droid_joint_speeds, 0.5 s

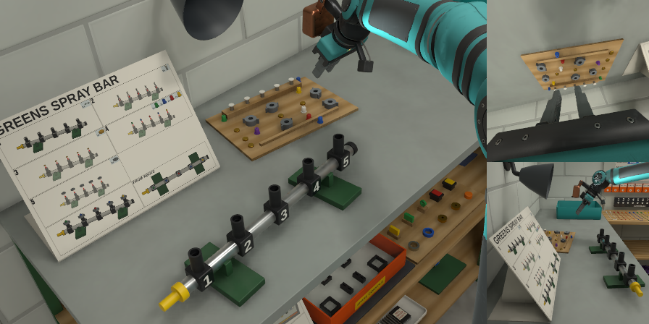R joints 20 3 100 21 48 -40, 765 -197 185, 55 8 -83, -15 99 0, 26. Base. Camera -133 447 782, 72 -33 -61, -49 -87 -10

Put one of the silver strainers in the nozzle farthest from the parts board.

[-0.23, 0.34, -0.23, 0.08, -0.08, -0.14, 0.76, 0.000, 0.000, 0.000]
